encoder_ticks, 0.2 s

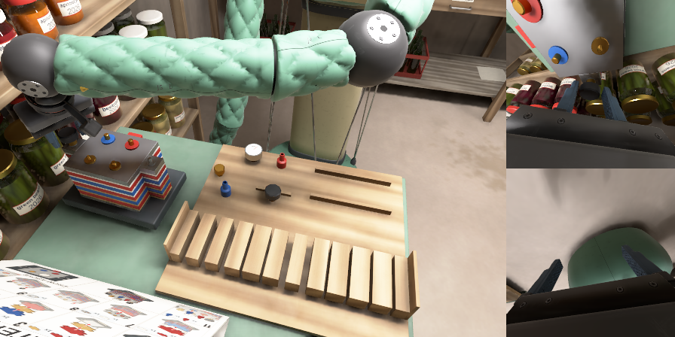R joints 23 -4 126 28 105 47 8, 267 -297 198, -36 34 -87, -87 -46 18, 110. L joints 68 -7 -74 61 80 -78 -51, 792 -372 994, -17 -38 -91, 92 -40 0, 43. Torso joints 816. Base. Camera 1115 158 1441, -62 -25 -74, -37 93 -1
2312,2001,3478,2371,3245,2587,2141,110,2816,1971,1203,2744,2963,1158,1465,43,816,0,0,2048

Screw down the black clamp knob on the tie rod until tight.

2309,2004,3477,2363,3243,2586,2145,110,2750,1985,1270,2832,2776,1174,1771,49,817,0,0,2048
